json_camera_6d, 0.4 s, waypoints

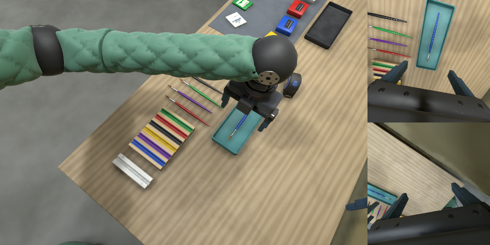R 306 200 395, -3 45 89, 14 89 -44, 110. L 154 -21 629, -2 44 90, 79 55 -25, 102. Camera 679, 3 -44 -90
{"right": {"position": [0.306, 0.200, 0.395], "rotation": [0.990, -0.107, 0.089, 0.135, 0.889, -0.438], "gripper": 0.110}, "left": {"position": [0.154, -0.021, 0.629], "rotation": [0.608, -0.706, 0.363, 0.793, 0.555, -0.251], "gripper": 0.102}}

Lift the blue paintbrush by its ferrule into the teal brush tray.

{"right": {"position": [0.306, 0.200, 0.395], "rotation": [0.990, -0.107, 0.088, 0.135, 0.890, -0.436], "gripper": 0.110}, "left": {"position": [0.155, -0.025, 0.621], "rotation": [0.608, -0.704, 0.366, 0.793, 0.555, -0.251], "gripper": 0.110}}
